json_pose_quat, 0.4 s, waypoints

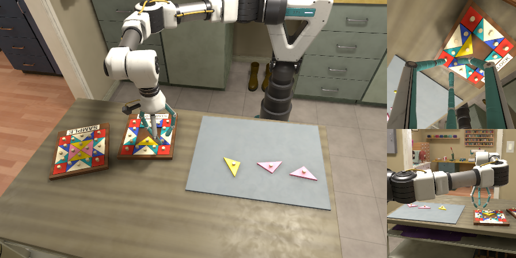R 590 -424 66, 0 -1 -100, -97 -25 0, 38, tips 0 -25 199, 22 13 199, -22 13 199. Base. Camera 1143 -126 758, -65 -21 -73, -23 97 -7
{"arm": {"position": [0.590, -0.424, 0.066], "rotation": [0.002, 0.790, -0.614, 0.003], "gripper": 0.038, "thumb": [0.000, -0.025, 0.199], "index": [0.022, 0.013, 0.199], "middle": [-0.022, 0.013, 0.199]}, "base": [0.000, 0.000, 0.000]}

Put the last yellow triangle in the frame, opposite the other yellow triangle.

{"arm": {"position": [0.611, -0.261, 0.067], "rotation": [0.002, 0.790, -0.614, 0.002], "middle": [-0.023, 0.013, 0.199]}}
